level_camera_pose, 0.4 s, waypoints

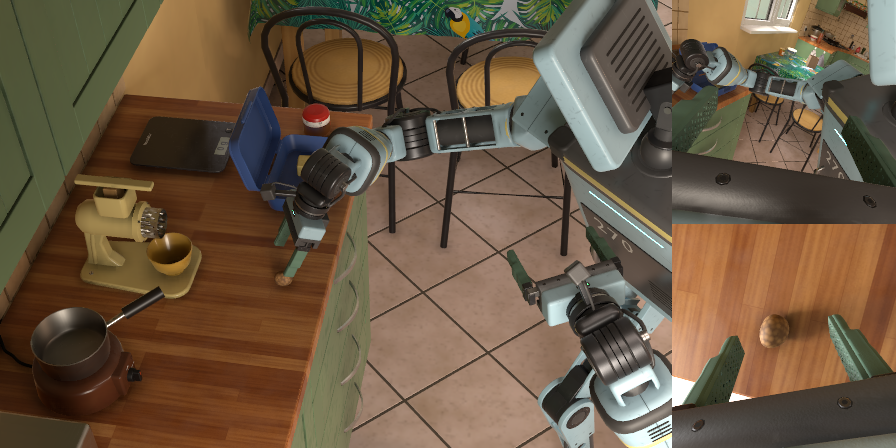R -161 1424 1366, -42 90 -11, -25 0 97, 75. L 266 1077 1031, -24 7 97, 96 -11 24, 110. Camera 1484, -3 70 71, 100 4 0
R460856592458590489475500597075 L566769508476507597596489524110

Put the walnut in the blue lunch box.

R459858588457590489475501597075
